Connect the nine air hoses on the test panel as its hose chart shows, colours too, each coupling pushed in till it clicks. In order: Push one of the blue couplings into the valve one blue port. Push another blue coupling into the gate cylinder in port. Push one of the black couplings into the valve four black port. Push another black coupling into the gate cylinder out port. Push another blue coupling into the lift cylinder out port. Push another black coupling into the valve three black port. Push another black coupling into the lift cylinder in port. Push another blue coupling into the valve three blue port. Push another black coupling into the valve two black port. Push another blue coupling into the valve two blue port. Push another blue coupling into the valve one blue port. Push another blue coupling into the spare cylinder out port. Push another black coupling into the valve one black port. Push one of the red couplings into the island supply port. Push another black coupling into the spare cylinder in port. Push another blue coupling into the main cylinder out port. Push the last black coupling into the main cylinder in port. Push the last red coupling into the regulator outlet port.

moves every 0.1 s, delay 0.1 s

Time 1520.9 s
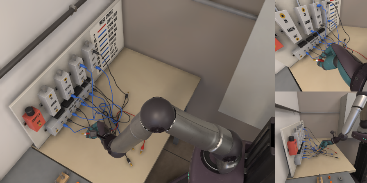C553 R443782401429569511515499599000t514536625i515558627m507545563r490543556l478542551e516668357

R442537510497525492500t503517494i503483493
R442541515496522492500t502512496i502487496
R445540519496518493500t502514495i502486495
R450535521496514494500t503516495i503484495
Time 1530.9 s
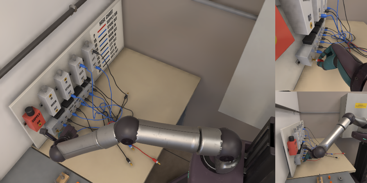C553 R409801412451580534556499583002t514535625i516558626m506545564r490543557l478541551e494712369

hold
hold
R501499501500500499500
R500498501499500499500
R499498502t501512496l500500501
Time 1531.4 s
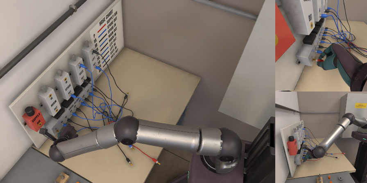C553 R409801412451580534556499583002t514535625i516558626m506545564r490543557l478541551e494713369

R498498502
hold
hold
hold
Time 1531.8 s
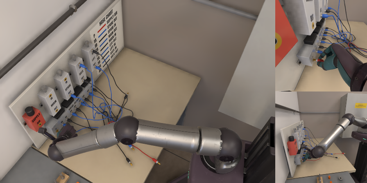C553 R408801413452581533556499583001t514536625i516559626m506545564r490543557l478541552e494714369

hold
hold
hold
R500499501t501512496i501488496
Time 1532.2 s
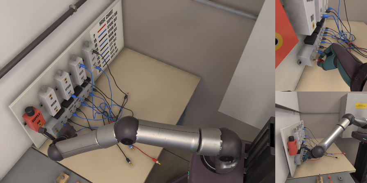C553 R408801413452581533556499583001t514536625i516559627m506545564r490543557l478541552e494714369

Rt501513496i501487496l501500499
R499499502m500500499r500500499
Ri502487496
R499499502500501500500
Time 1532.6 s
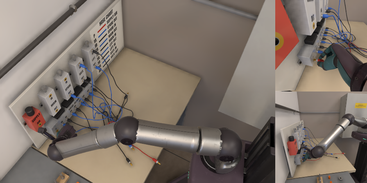C553 R408801413452581533556499583001t513536625i515559627m506545564r490543557l478541552e494714369

Rt503514496i503485495l500501500
R499500501t503516495i503483494r500501499
R499500501500501500500t503518494i503481493
R499500501500502501500t504520493i503479492
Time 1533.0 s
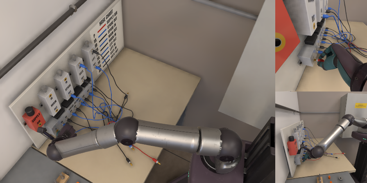C553 R408801413452581534556499583000t513537625i516559627m506545563r490543556l478542551e494715369

R498500501t504522492i504477491
R498499502501502501500i505476491
R498499502i504476491
R497499502t505521492
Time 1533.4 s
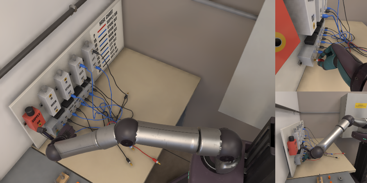C553 R407801413453581535558499581000t512538624i516559627m506545563r490543556l478542551e494717369

hold
R497500502
R497500502
hold
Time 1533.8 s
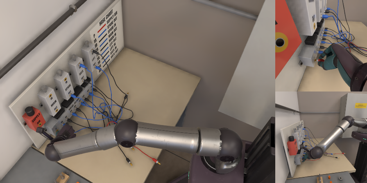C553 R407801413453581536559499581000t512538624i515559627m506545563r490543556l478542551e494718369

hold
hold
hold
R500499501t505516495i503481494
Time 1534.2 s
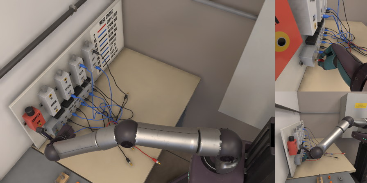C553 R406801413453581536559498581000t512538624i515559627m506545563r490543556l478542551e493719369

R502499500500500502500t502505498i501494498
R505501499502501508500t500499500i500501500
R508503497503501515500t500497500i500503500
R512505496505501521500t500495500i499505500e502479482
R514505495506502525500t501493500i499506499m500498503r500498503l501498503
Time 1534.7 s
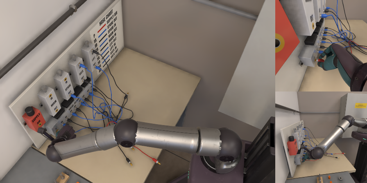C553 R407801413448577537559501581003t512535625i515562627m506545563r490543556l478542551e494716368

R515506495506502526500t502495500i499503498m500499504r500499503l500499503
R514506495506502526500t502498500i500500499m500499508r500498506l500499504
R512506496506502526500t502500500i500498500r500499503l500499502
R509504497506502525500t501501500i500498500m500500503l500500502
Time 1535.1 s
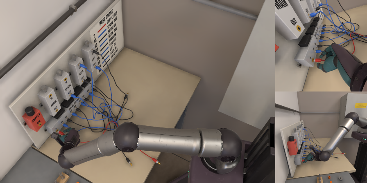C553 R410803412431558542559511580010t514530625i515566626m506543568r490542560l478541554e494712361

R506503498504501519500m500500502r500500502l501498503
Rm500500502
Ri500499500r500500502l501499503
R502499501m500500502r500500502
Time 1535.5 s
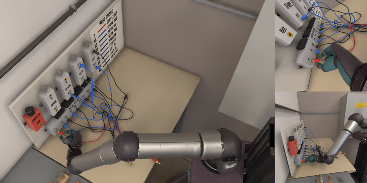C553 R411803411420540546556520580008t514530625i515564626m507543572r490541563l479539558e494714354

Rr500500502
hold
Rr500499501
hold
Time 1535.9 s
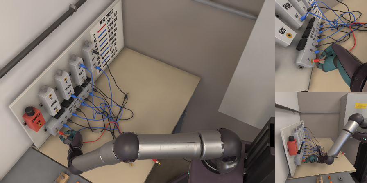C553 R411803411420539546556521580008t514530625i515563626m507543574r490541565l479539559e494714353

hold
hold
Rt501506500i501494500
R501500501
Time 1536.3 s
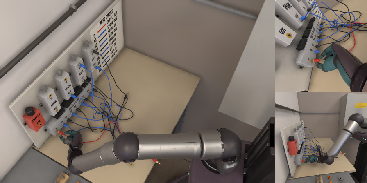C553 R411803411420539546556521580008t514530625i515563626m507543574r490540566l479539559e494714353

Rt500506500i501493500
Rt500505500i501493500
Rt500505500i500497500
R501499501t500506498i501492497
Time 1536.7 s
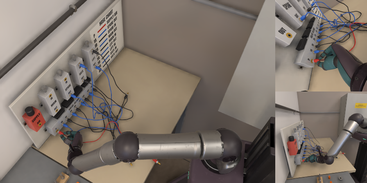C553 R411803411420539546556521580000t515536625i516557627m507543574r490540566l479539559e494714354

Rt501515495i503483494m500500498r500501498l500501498
Rt501514496i502487496m500500497r500500497l500500497
R499498502t501513497i502490497m500500497
R498498502m500500497r500500498l500501498
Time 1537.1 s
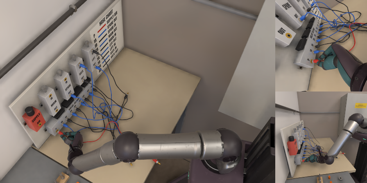C553 R412804411420539546556521580000t515536625i517553626m507543572r490540564l479539558e494714354

R496498503m500501498
R495497504
R493497504
R492496505
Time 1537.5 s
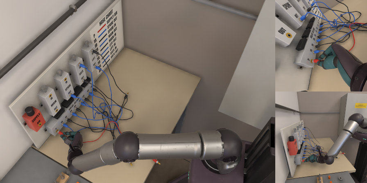C553 R412803411420539546556521580000t514537626i517554626m507544569r490540562l478540556e494714354

R491496506
R489496507
R488496507
R487497508
